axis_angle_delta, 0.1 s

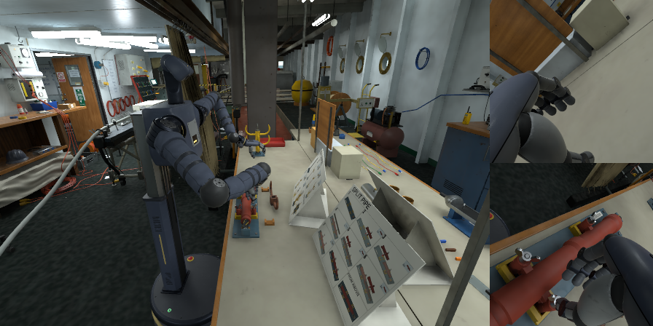R 388 -57 112, 2 2 -100, -48 88 1, 22, tips 15 28 124, 21 65 126, 5 66 125, -12 66 121, -27 68 109. L 409 470 162, 34 24 -91, -89 -22 -39, 63, tips 15 -8 124, 20 -86 125, 4 -86 125, -12 -87 121, -27 -88 110. Base. Camera 469 -1066 708, -10 92 -37, 100 9 -3

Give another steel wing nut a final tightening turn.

right position: 0.0 -0.7 -0.5; rotation: -0.28 0.34 0.90 4.0; gripper: 2.3; thumb: 0.0 0.0 0.0; index: 0.1 0.0 -0.1; middle: 0.0 0.0 0.0; ring: 0.0 0.0 0.0; little: -0.1 -0.1 0.0
left position: 0.0 0.0 0.0; gripper: 6.4; thumb: -0.1 0.1 0.0; index: 0.0 0.0 0.0; middle: 0.0 0.0 0.0; ring: 0.0 0.0 0.0; little: 0.0 -0.3 -0.1
base: 0.0 0.0 0.0
